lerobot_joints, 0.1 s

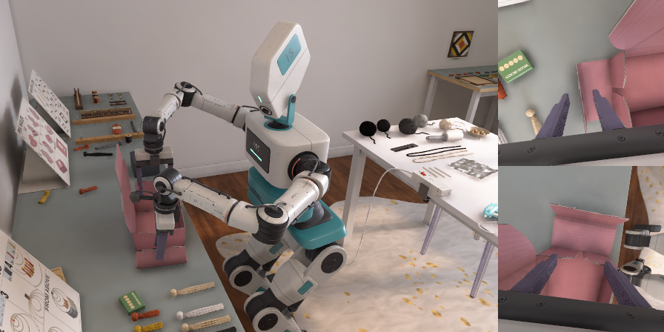R joints 112 32 -107 93 -72 84 -26, 482 -141 88, 1 1 -100, -99 11 -1, 95. L joints 90 41 -79 88 91 -90 39, 540 188 77, 11 -16 -98, -15 -98 14, 48. Torso joints 195. Base. Camera 717 1238 907, -36 -81 -46, -92 38 4
{"right_j1.pos": 112.2, "right_j2.pos": 31.6, "right_j3.pos": -106.6, "right_j4.pos": 93.2, "right_j5.pos": -71.6, "right_j6.pos": 84.0, "right_j7.pos": -25.5, "right_grip.pos": 74, "left_j1.pos": 90.3, "left_j2.pos": 41.0, "left_j3.pos": -79.5, "left_j4.pos": 87.9, "left_j5.pos": 91.5, "left_j6.pos": -89.8, "left_j7.pos": 38.9, "left_grip.pos": 37, "t1.pos": 194.6, "forward.pos": 0.0, "left.pos": 0.0, "turn_left.pos": 0.0}

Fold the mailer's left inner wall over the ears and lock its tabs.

{"right_j1.pos": 110.6, "right_j2.pos": 31.1, "right_j3.pos": -107.1, "right_j4.pos": 91.5, "right_j5.pos": -71.2, "right_j6.pos": 83.8, "right_j7.pos": -26.9, "right_grip.pos": 75, "left_j1.pos": 89.6, "left_j2.pos": 41.0, "left_j3.pos": -79.6, "left_j4.pos": 88.0, "left_j5.pos": 90.9, "left_j6.pos": -89.0, "left_j7.pos": 39.2, "left_grip.pos": 6, "t1.pos": 194.0, "forward.pos": 0.0, "left.pos": 0.0, "turn_left.pos": 0.0}
